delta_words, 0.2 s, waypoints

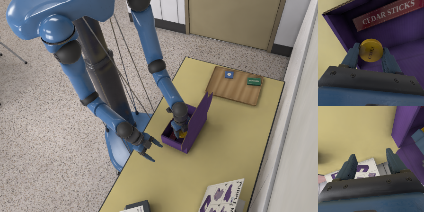R -157 1291 636, 55 82 -16, 49 -17 85, 72. L -18 1334 769, 1 100 1, 86 -1 50, 55. Base. Camera 2189, -9 81 58, 99 11 0

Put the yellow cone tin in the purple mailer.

R right 0 L right 2 down 35 near 1 tipaway 0 close 3 B500500500
